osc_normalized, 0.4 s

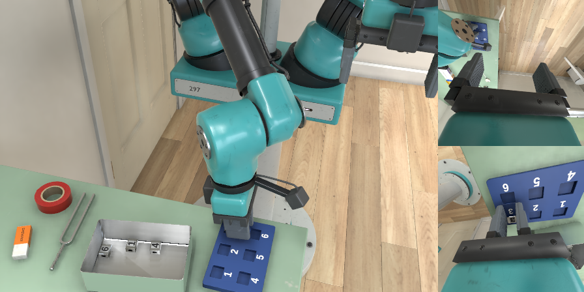R 690 102 25, 0 13 -99, 100 4 1, 19. L 636 268 312, 0 0 -100, 0 100 0, 94. Camera 1175 201 612, -73 -21 -65, -29 96 2

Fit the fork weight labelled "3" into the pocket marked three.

[0.001, -0.001, 0.000, 0.013, 0.006, 0.004, 0.27, 0.000, 0.000, 0.000, 0.000, 0.000, 0.000, -1.00]
